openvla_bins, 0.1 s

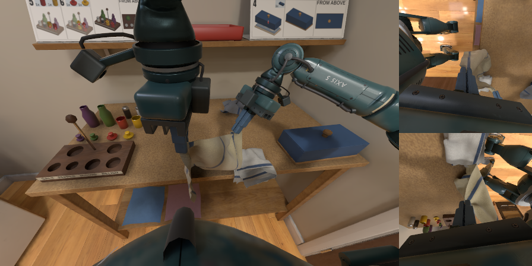R 117 -13 416, -44 78 45, 39 61 -69, 2. L -31 20 237, 0 74 67, 11 -67 74, 2. Base. Head -6 41. Camera 477, 0 -75 -66

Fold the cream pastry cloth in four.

128 128 128 128 128 128 0 129 128 127 128 128 128 0 128 128 128 128 128
